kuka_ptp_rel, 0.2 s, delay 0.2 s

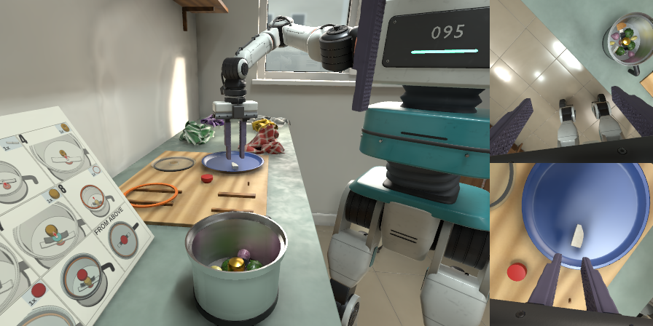R joints 63 122 -86 132 88 -66 133, 191 -479 72, 0 1 -100, -85 53 0, 32. L joints 109 16 -84 80 -74 104 -112, 465 45 301, 0 0 -100, 0 -100 0, 128. Torso joints 379. Base. Camera 786 82 334, -71 -62 -33, -66 75 1

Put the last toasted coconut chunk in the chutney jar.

R: PTP_REL {A1 -0.05, A2 0.50, A3 -0.50, A4 -0.75, A5 0.51, A6 0.39, A7 -1.13}
